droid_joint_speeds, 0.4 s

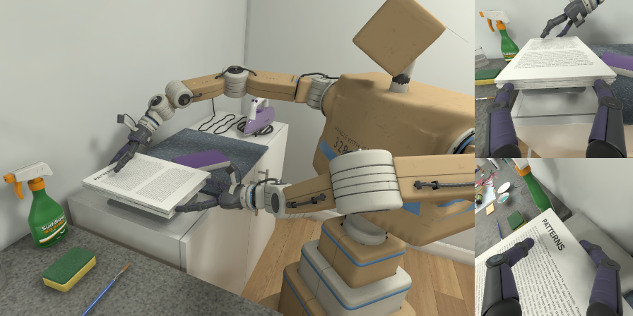R joints 99 39 -111 52 -24 21 -152, 698 -335 92, 68 40 -61, 22 -91 -35, 75, tips 0 -41 146, 0 50 147. L joints 99 -5 -132 92 15 -47 -157, 496 -145 78, 67 -69 -27, -72 -70 0, 126, tips 0 76 146, 0 -76 146. Torso joints 387. Camera 655 513 533, -34 -82 -45, -93 36 5

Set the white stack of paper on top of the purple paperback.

[0.05, 0.09, -0.05, 0.15, 0.02, -0.07, 0.05, 0.52, 0.000, 0.000, 0.000, 0.000, 0.000, 0.000, 0.01, -0.01, -0.03, 0.01, 0.06, 0.01, -0.03, 0.05, 0.000, 0.000, 0.000, 0.000, 0.002, 0.000, -0.001]
